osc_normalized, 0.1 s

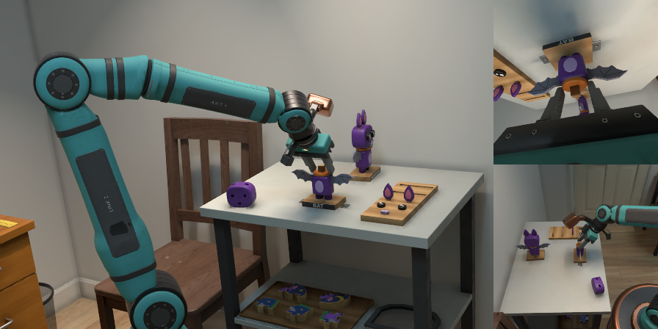R 422 -351 103, 55 -13 -83, 23 97 0, 44. Camera -1239 -808 642, 89 36 -28, 35 -93 -10

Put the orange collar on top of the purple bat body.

[0.000, 0.000, 0.000, 0.000, 0.000, 0.000, 0.38]
